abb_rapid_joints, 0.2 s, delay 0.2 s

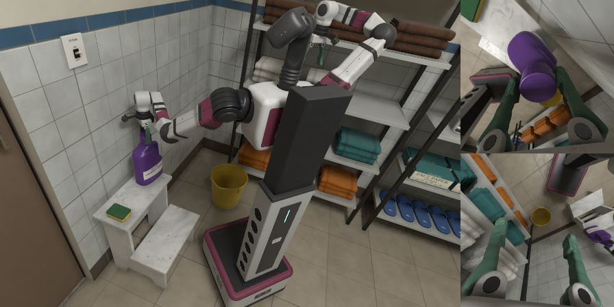R joints 16 144 104 -34 94 -167, 270 -288 1193, 0 0 -100, 0 100 0, 100. L joints 30 34 75 32 -105 -80, 475 426 771, 1 1 -100, 99 17 1, 62. Torso joints 690. Camera -589 556 1512, 68 -40 -61, -42 -90 12
T_ROB_R: MoveAbsJ [16.5,144.3,103.8,-33.6,94.2,-167.2], vmax, fine, tool0;
T_ROB_R: g_MoveTo 100.0;
T_ROB_L: MoveAbsJ [29.7,33.6,74.9,32.2,-105.3,-79.8], vmax, fine, tool0;
T_ROB_L: g_MoveTo 62.0;
Set_torso [690.1];

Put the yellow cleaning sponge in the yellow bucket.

T_ROB_R: MoveAbsJ [16.6,144.1,104.0,-33.8,94.3,-166.9], vmax, fine, tool0;
T_ROB_L: MoveAbsJ [29.9,33.4,74.5,31.9,-105.4,-80.0], vmax, fine, tool0;
T_ROB_L: g_MoveTo 77.5;
